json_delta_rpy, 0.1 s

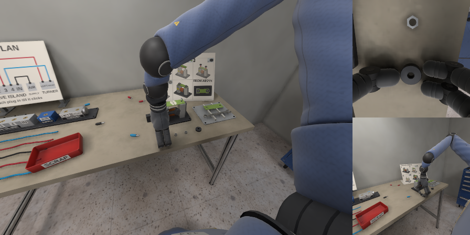R 501 -45 6, 4 1 -100, -100 -5 -4, 28, tips 0 -27 158, 15 24 160, -15 24 160. Base. Head -14 40. Camera 137 -24 433, 74 -18 -64, -24 -97 0

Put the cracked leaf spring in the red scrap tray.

{"arm": {"position": {"x": 0.0, "y": -0.3, "z": 6.4}, "grip": 0.20, "thumb": {"thumb_x": 0.0, "thumb_y": -2.1, "thumb_z": 0.0}, "index": {"index_x": 0.0, "index_y": 1.9, "index_z": 0.0}, "middle": {"middle_x": 0.0, "middle_y": 1.9, "middle_z": 0.0}}}
